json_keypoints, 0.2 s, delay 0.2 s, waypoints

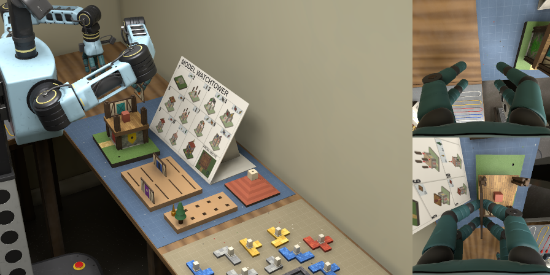R 422 83 225, 0 -1 -100, -100 -6 0, 0, tips 19 -6 130, 19 7 130, -19 6 131, -19 -6 131. L 329 320 190, 0 0 -100, 5 -100 0, 50, tips 19 33 131, 19 -33 131, -19 -33 131, -19 33 131. Base. Camera -178 -1845 1305, 34 77 -54, 91 -41 0
{"right": {"points": [422.2, 83.7, 345.2, 432.3, 83.6, 225.2, 412.3, 82.4, 225.2], "thumb": [18.6, -6.2, 129.7], "index": [18.6, 6.6, 130.4], "middle": [-18.6, 6.5, 131.0], "ring": [-18.6, -6.4, 130.7]}, "left": {"points": [329.2, 320.1, 309.7, 330.7, 285.0, 189.7, 327.3, 354.8, 189.6], "thumb": [18.6, 33.1, 131.0], "index": [18.6, -33.0, 131.2], "middle": [-18.6, -33.1, 131.0], "ring": [-18.6, 33.0, 130.9]}, "base": [0.0, 0.0, 0.000]}

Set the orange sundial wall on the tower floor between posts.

{"right": {"points": [418.4, 88.2, 339.3, 428.5, 88.6, 219.4, 408.5, 87.4, 219.3], "thumb": [18.6, 22.7, 108.9], "index": [18.6, -34.3, 93.3], "middle": [-18.6, -35.8, 91.4], "ring": [-18.6, 34.5, 92.6]}, "left": {"points": [329.7, 318.9, 309.8, 331.2, 284.2, 189.8, 327.6, 354.1, 189.9], "thumb": [18.6, 33.3, 131.7], "index": [18.6, -32.5, 131.4], "middle": [-18.6, -32.4, 131.1], "ring": [-18.6, 32.5, 131.4]}, "base": [0.1, 0.1, 0.000]}
